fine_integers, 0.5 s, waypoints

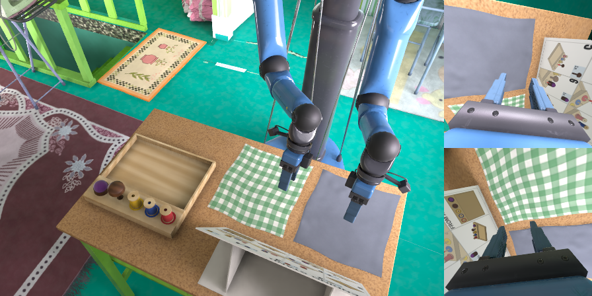R 525 124 136, 29 -1 -96, -96 1 -29, 50. L 529 326 138, 30 -1 -95, 95 -2 30, 49. Base. Camera 1147 324 1056, -53 -37 -77, -53 85 -4
52503,12404,13599,-20482,20808,-3218,5001,52890,32565,13841,20783,20347,3083,4929,0,0,0

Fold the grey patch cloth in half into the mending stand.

52538,12315,13614,-20474,20804,-3184,5001,52954,32436,13852,20803,20361,3104,4929,-3661,4087,960
